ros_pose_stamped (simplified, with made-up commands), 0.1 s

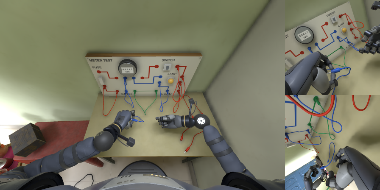R 387 -75 155, -6 99 12, 43 14 -89, 17, tips 17 25 106, 17 69 108, 6 43 74, -10 40 66, -21 39 59. L 389 54 135, 31 -30 -90, -90 21 -38, 2, tips 18 -34 107, 19 -56 108, 7 -45 65, -10 -42 58, -21 -41 52. Base. Head 0 52. Camera 126 0 695, 62 0 -78, 0 -100 0
right_pose: {position: {x: 0.3868, y: -0.0751, z: 0.1554}, orientation: {x: -0.640, y: -0.169, z: -0.145, w: 0.735}}
right_gripper: {position: 0.0167}
right_thumb: {thumb_x: 0.0167, thumb_y: 0.0247, thumb_z: 0.1064}
right_index: {index_x: 0.0168, index_y: 0.0694, index_z: 0.1082}
right_middle: {middle_x: 0.0065, middle_y: 0.0434, middle_z: 0.0739}
right_ring: {ring_x: -0.0103, ring_y: 0.0399, ring_z: 0.0658}
right_little: {little_x: -0.0214, little_y: 0.0395, little_z: 0.0590}
left_pose: {position: {x: 0.3895, y: 0.0539, z: 0.1352}, orientation: {x: -0.588, y: 0.777, z: -0.220, w: 0.035}}
left_gripper: {position: 0.0020}
left_thumb: {thumb_x: 0.0177, thumb_y: -0.0335, thumb_z: 0.1067}
left_index: {index_x: 0.0190, index_y: -0.0564, index_z: 0.1081}
left_middle: {middle_x: 0.0066, middle_y: -0.0446, middle_z: 0.0647}
left_ring: {ring_x: -0.0104, ring_y: -0.0422, ring_z: 0.0578}
left_little: {little_x: -0.0214, little_y: -0.0411, little_z: 0.0524}
base: {forward: 0.0000, left: 0.0000, turn_left: 0.000}
head: {pan: 0.000, tilt: 0.901}

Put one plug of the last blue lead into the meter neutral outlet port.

right_pose: {position: {x: 0.3868, y: -0.0749, z: 0.1556}, orientation: {x: -0.640, y: -0.169, z: -0.145, w: 0.735}}
right_gripper: {position: 0.0169}
right_thumb: {thumb_x: 0.0166, thumb_y: 0.0242, thumb_z: 0.1068}
right_index: {index_x: 0.0171, index_y: 0.0696, index_z: 0.1083}
right_middle: {middle_x: 0.0065, middle_y: 0.0434, middle_z: 0.0740}
right_ring: {ring_x: -0.0104, ring_y: 0.0398, ring_z: 0.0658}
right_little: {little_x: -0.0210, little_y: 0.0395, little_z: 0.0591}
left_pose: {position: {x: 0.3929, y: 0.0408, z: 0.1420}, orientation: {x: -0.523, y: 0.826, z: -0.208, w: 0.034}}
left_gripper: {position: 0.0000}
left_thumb: {thumb_x: 0.0187, thumb_y: -0.0365, thumb_z: 0.1047}
left_index: {index_x: 0.0199, index_y: -0.0514, index_z: 0.1052}
left_middle: {middle_x: 0.0066, middle_y: -0.0447, middle_z: 0.0647}
left_ring: {ring_x: -0.0105, ring_y: -0.0424, ring_z: 0.0574}
left_little: {little_x: -0.0211, little_y: -0.0410, little_z: 0.0524}
head: {pan: -0.001, tilt: 0.901}
